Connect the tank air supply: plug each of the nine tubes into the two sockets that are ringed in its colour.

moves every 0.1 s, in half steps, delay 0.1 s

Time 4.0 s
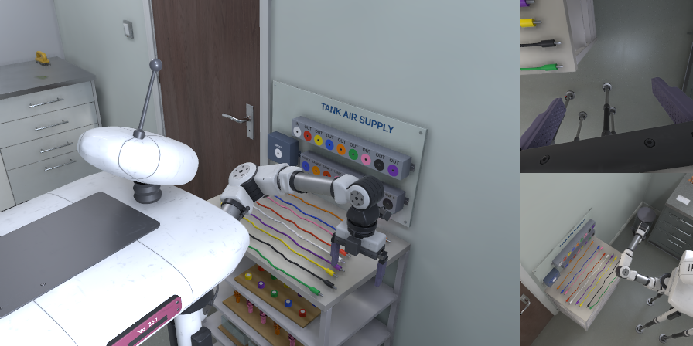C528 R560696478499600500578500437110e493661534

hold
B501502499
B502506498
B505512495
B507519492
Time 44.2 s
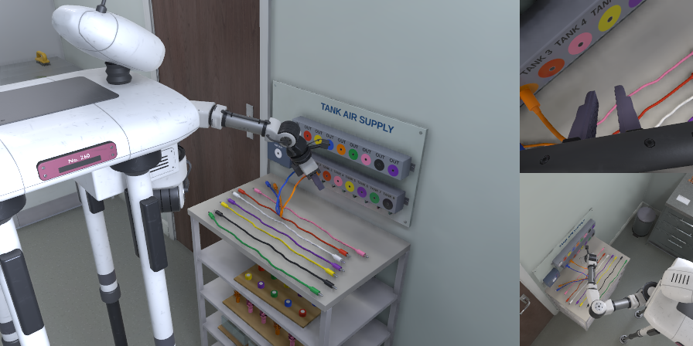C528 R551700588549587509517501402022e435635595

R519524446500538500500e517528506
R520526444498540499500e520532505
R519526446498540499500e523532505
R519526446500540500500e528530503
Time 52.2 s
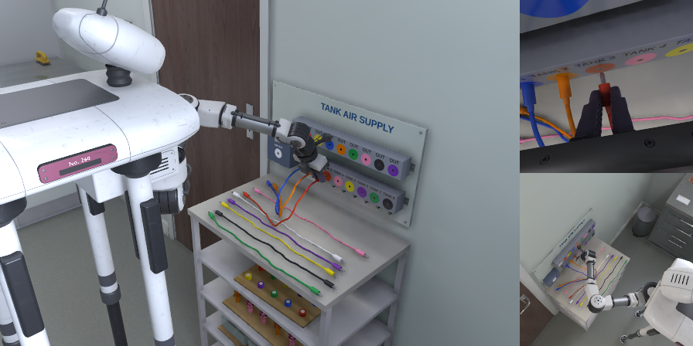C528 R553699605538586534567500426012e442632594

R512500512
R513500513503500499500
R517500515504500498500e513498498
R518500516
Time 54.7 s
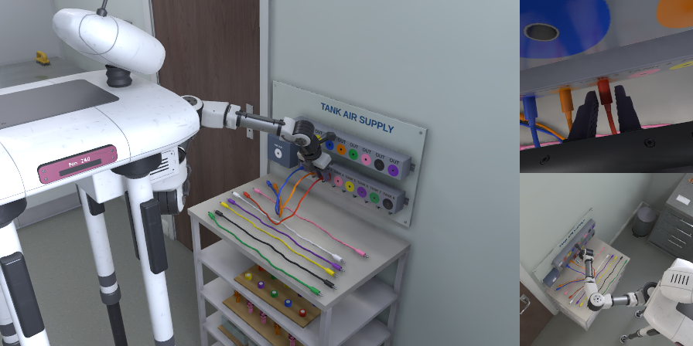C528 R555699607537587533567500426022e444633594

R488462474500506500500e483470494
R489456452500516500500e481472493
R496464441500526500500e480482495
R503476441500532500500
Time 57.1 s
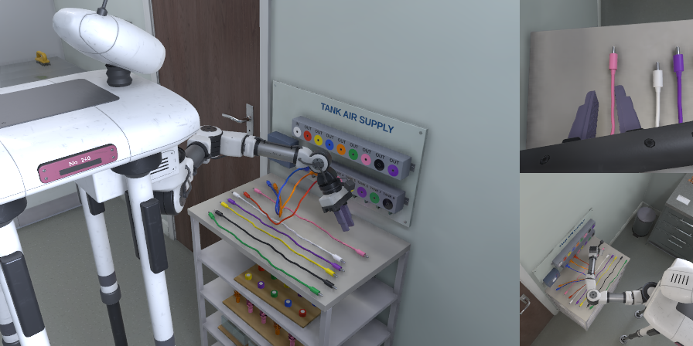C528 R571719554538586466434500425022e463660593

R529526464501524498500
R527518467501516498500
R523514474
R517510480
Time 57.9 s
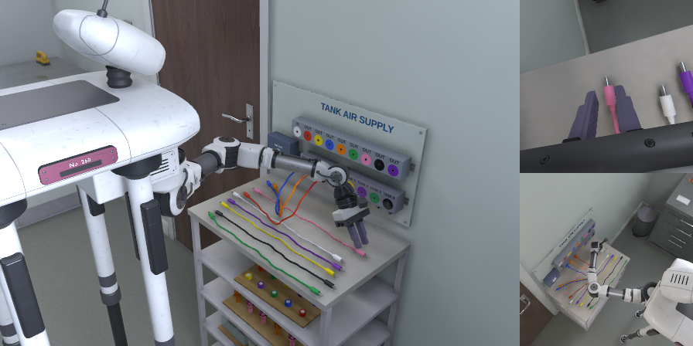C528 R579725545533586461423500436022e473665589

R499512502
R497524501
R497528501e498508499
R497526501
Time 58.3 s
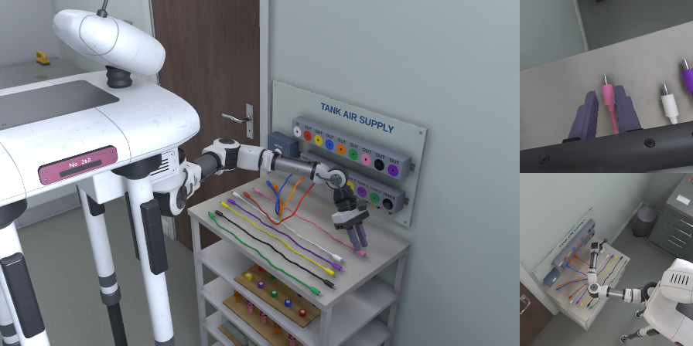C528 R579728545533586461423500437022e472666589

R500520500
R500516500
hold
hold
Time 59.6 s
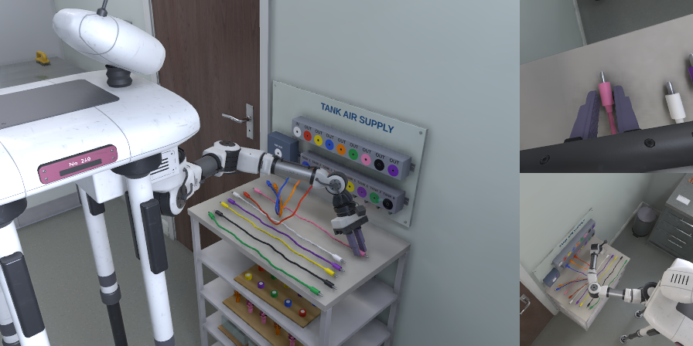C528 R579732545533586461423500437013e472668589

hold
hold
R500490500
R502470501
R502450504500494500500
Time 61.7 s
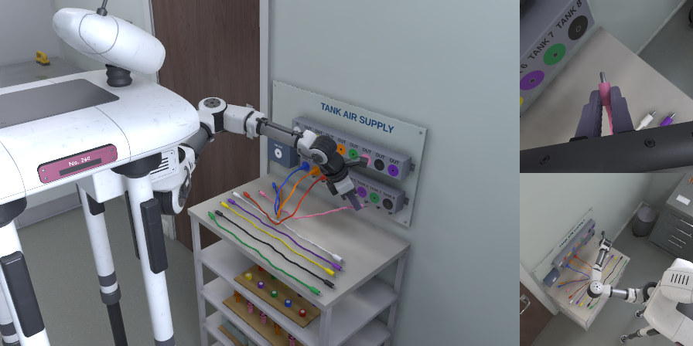C528 R574696558551586509516501401012e463633591

R476504556500460500500e483488501
R477506558500460500500e485492502
R473506563500462500500e485494502
R473506568500462500500e482494503
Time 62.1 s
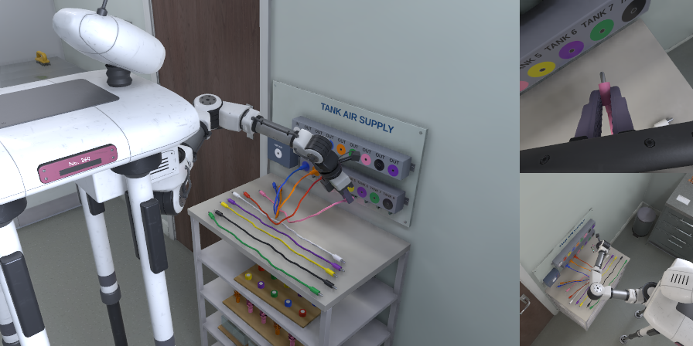C528 R569697569547586521541500409012e460631591

R472506570500464500500e482496503
R473506568500468500500e482498503
R476504563500474500500e482498503
R480502553500484500500
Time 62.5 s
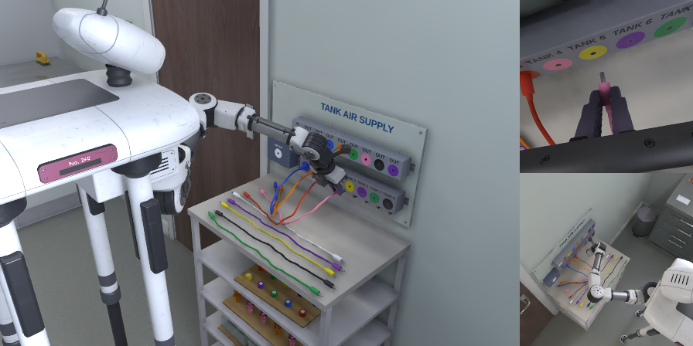C528 R563698585540586533564500423012e455630592

R481502547500492500500
R484504537500496500500
R490502529
R494500517
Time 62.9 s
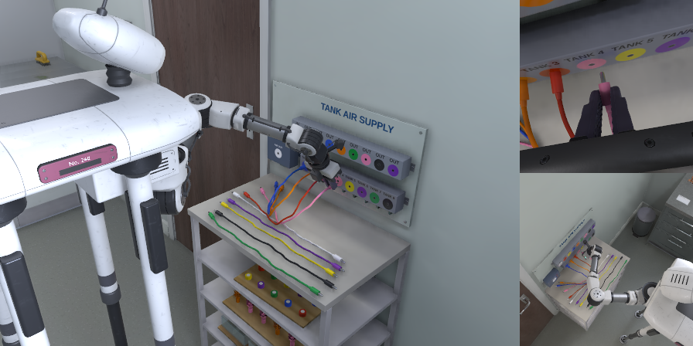C528 R560699593539586535567500426012e451632593

R496500507
hold
hold
hold
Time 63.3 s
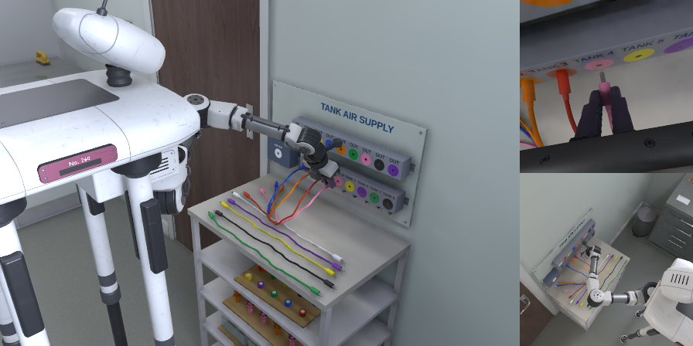C528 R559699594539585535567500426012e450632593

hold
R504500505498500503500
R507500509
R510500511498500503500
R511500509
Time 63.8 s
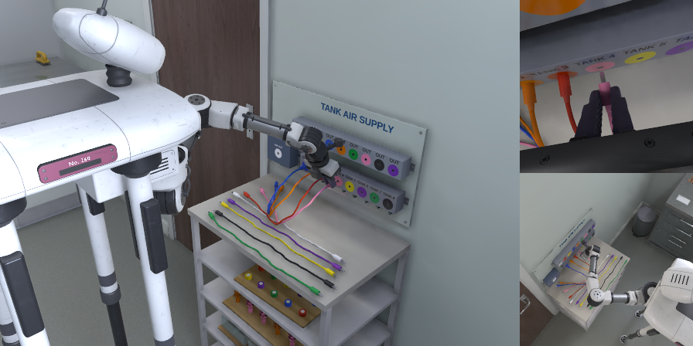C528 R560699595537586534567501426012e451632593

R513500510500500500500e511498497
R515500514502500497500e508498498
R518500516
R518500516502500497500
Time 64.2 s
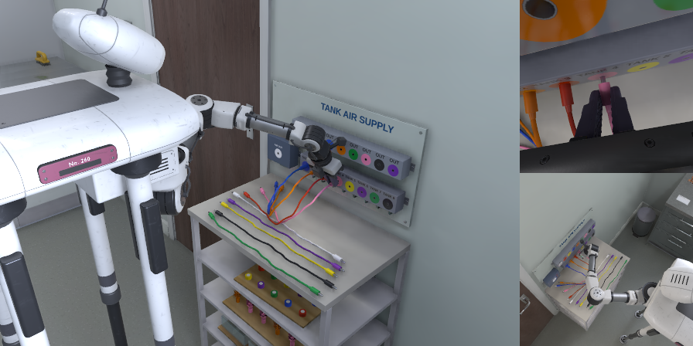C528 R563699597537586534567500426012e454632593

R518500516503500495500
R517500515
R520500517505500496500
R520500517506500494500
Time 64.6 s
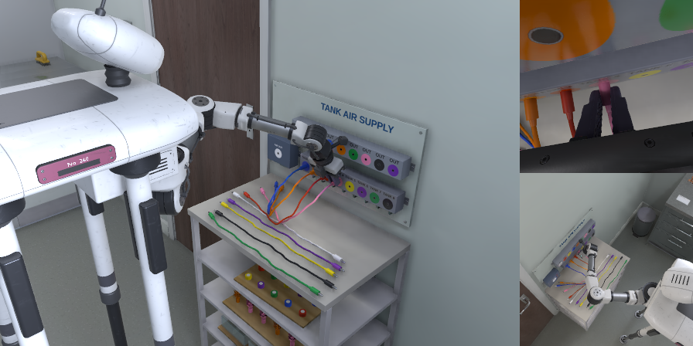C528 R564699598537587534567500426012e454633593

hold
hold
R515500514503500495500
R509500508502500497500
R503500502499500497500
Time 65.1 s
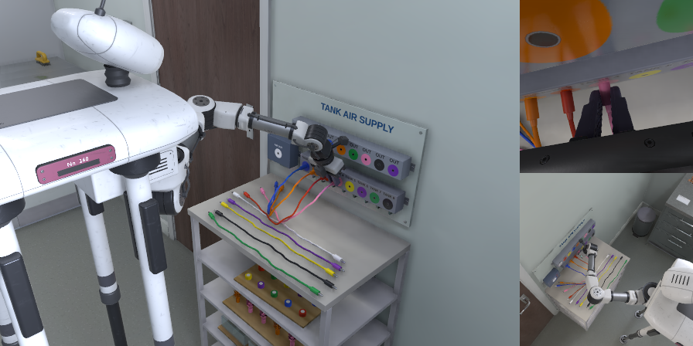C528 R564699598536587534567501426012e455633593

R499500497498500499500
R499500497
hold
hold
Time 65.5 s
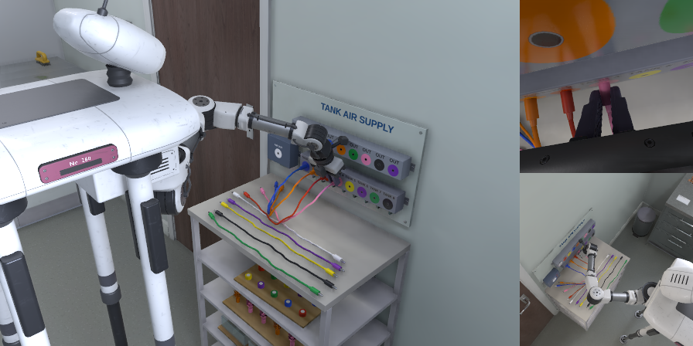C528 R564699598537587534567500426012e454633593

R499500497500500500510
hold
hold
hold
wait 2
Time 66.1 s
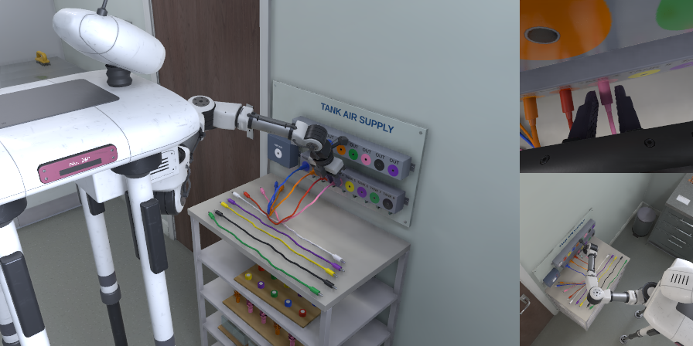C528 R564699598537587534567500426022e454633593

R495490497
R486474492e488480497
R468460495500498500500e470468496
R445452506501492498500e448466497
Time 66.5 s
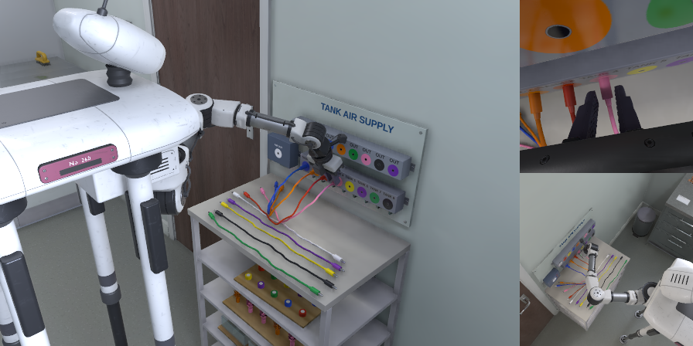C528 R562695597537587534567500426022e453631593

R424460525502486497500e428466496
R410476544504480498500e416496503
R405490557505476496500e413522506
R406498563505474496500e413520501
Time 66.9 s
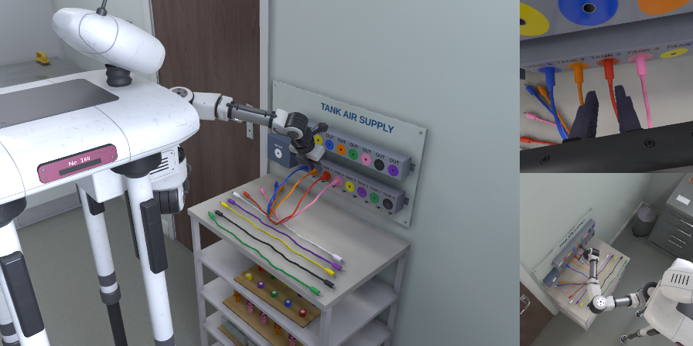C528 R545688603534585540575500434022e439626592

R407506565505474496500e418506493
R409516566507476497500e425506490
R416532566507476497500e438514491
R425548567507474497500e452524494
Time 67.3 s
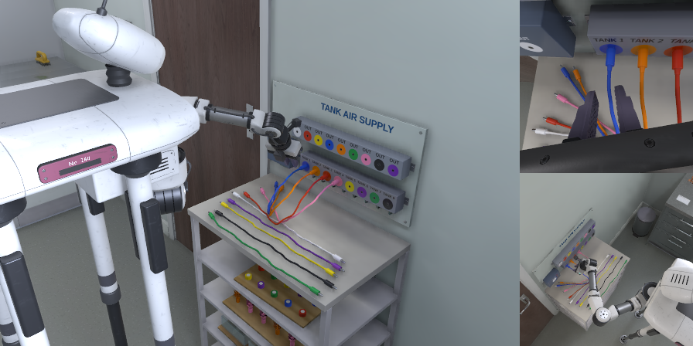C528 R526690617529582549586500449022e421629591

R435562566507474497500e466532498
R444574562507474497500e477540503
R454580561507476497500e487548506
R462580559505476499500e499550509
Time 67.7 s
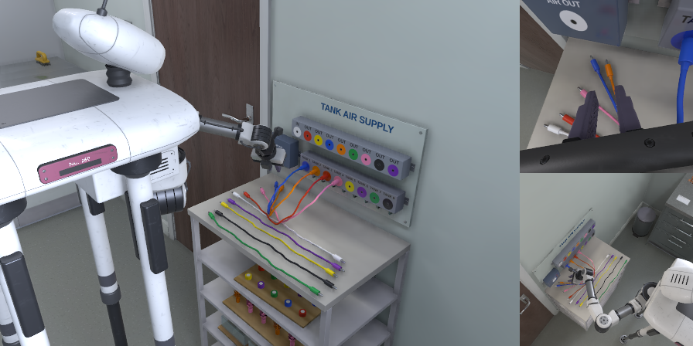C528 R511706632520579558595500468022e412638591

R472572558507478500500e508548510
R488562558507480500500e523544512
R505550557505482499500e537536513
R520536552503486499500
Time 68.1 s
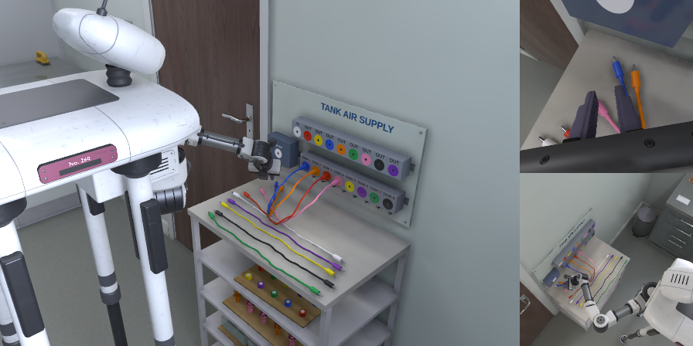C528 R508719643512576563598500481022e414646593

R528522543503490499500
R529514534503494499500
R526508527
R523504521
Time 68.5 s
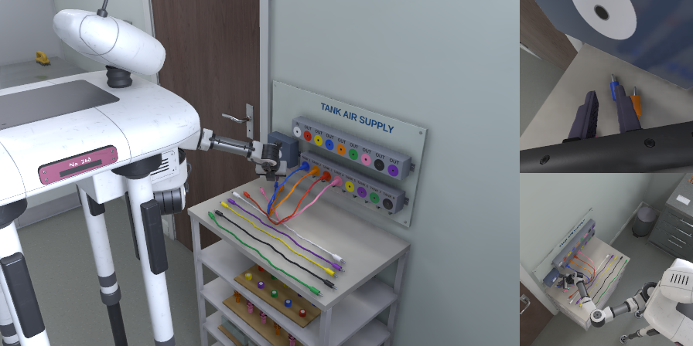C528 R514724652508575565599500488022e424652595

R515502514
hold
hold
hold
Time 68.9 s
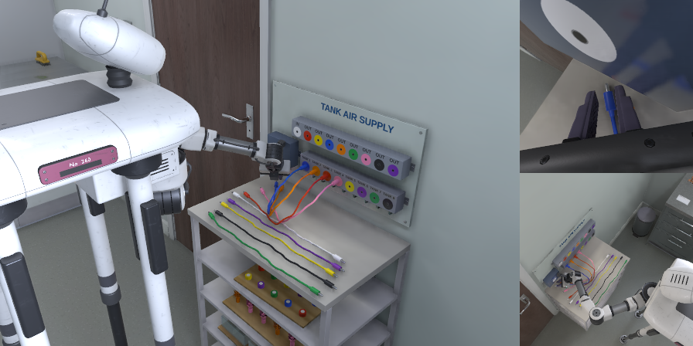C528 R516724654508575565599500488022e427653596

R498514499500500500497
R497528498e506506501
R498534499
R500528500
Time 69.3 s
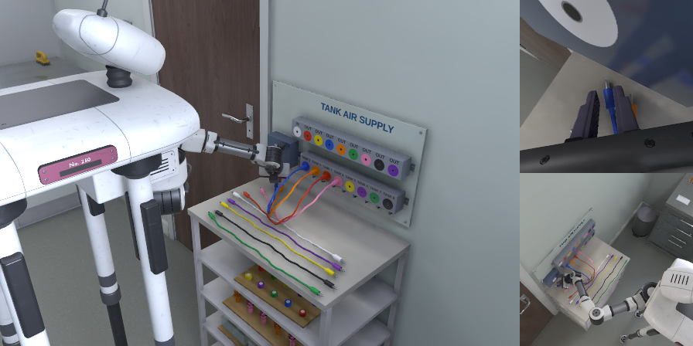C528 R516728654508575565599500488019e427654596

R498524499
R500516500
R500508500
hold
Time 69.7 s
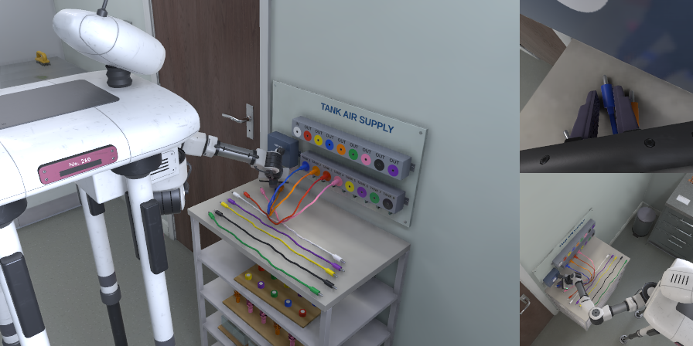C528 R516732654508575565599500488019e428657596

hold
R500500500499500502481
hold
hold
hold
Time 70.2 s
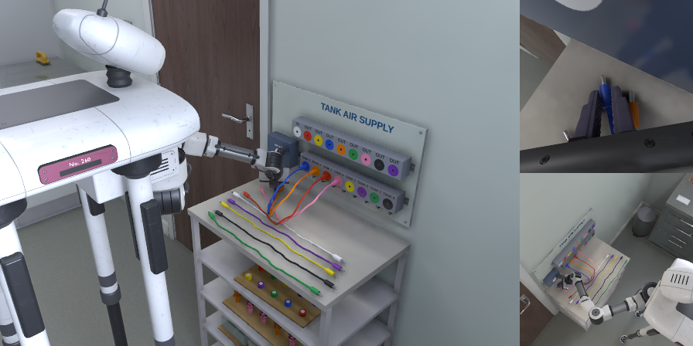C528 R516732654508576565599501488013e428657596

R499496497
R496482495
R488468488
R469464470500504500500
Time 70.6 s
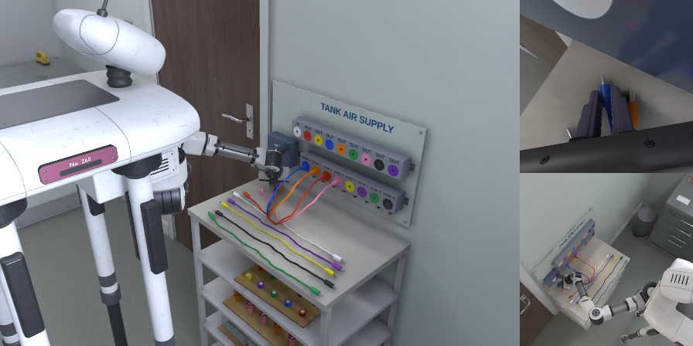C528 R515730653508576565599501488013e428656596

R454464452500510500500e433466488
R469450439500516500500e437452485
R498434433500522500500e459448487
R527424437500526500500e478448489
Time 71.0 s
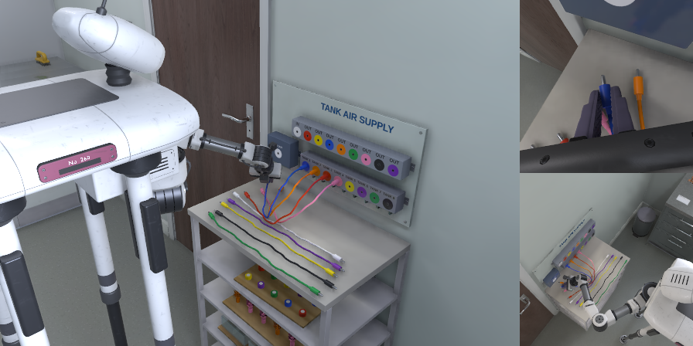C528 R509718640515575564597500477013e415647593

R540418445500526500500e495446492
R546416451500526500500e504448493
R549416453500526500500e507450492
R549418453498526499500e508450491
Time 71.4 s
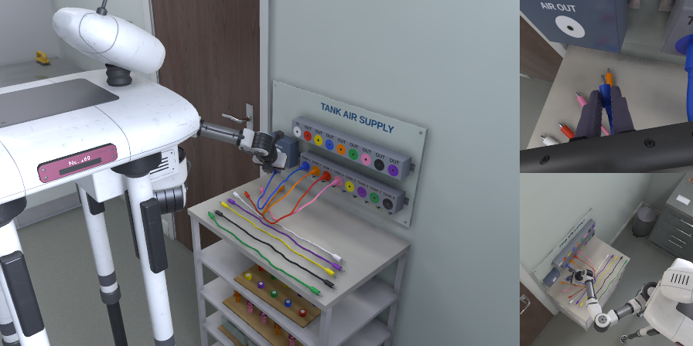C528 R518701630527575560591500459013e414635591

R549416450498526499500
R548416452500526500500
R549418453500526500500
R551424454500524500500e519484500
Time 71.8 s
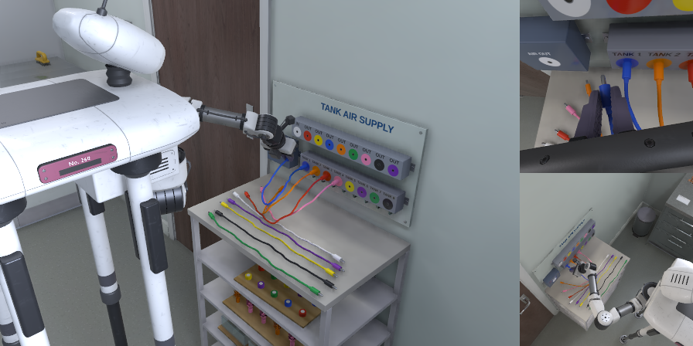C528 R528683619538575554581500442013e416627590

R551430454500522500500e522502506
R551444458500520500500
R552456461500520500500
R551470465500516500500
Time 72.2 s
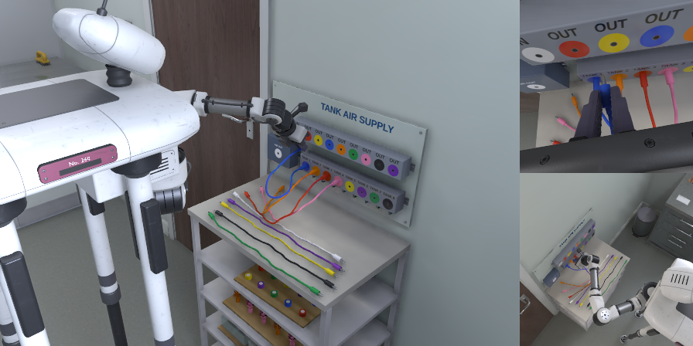C528 R538672611545575548573500431013e420627591

R549482469500512500500e539494505
R545492476501508498500e538492502
R538500479
R528502484
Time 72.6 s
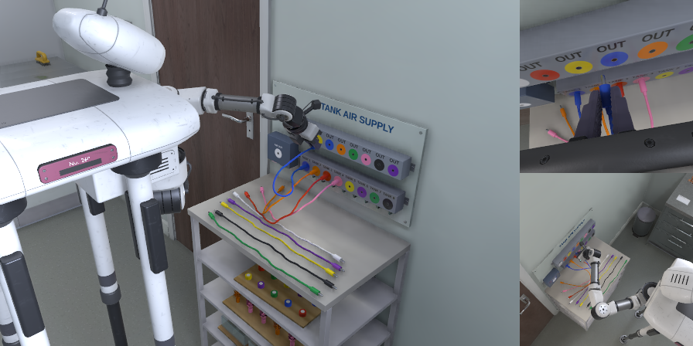C528 R548668605549575545567501426013e429625591

R522502487
hold
R504500498
hold
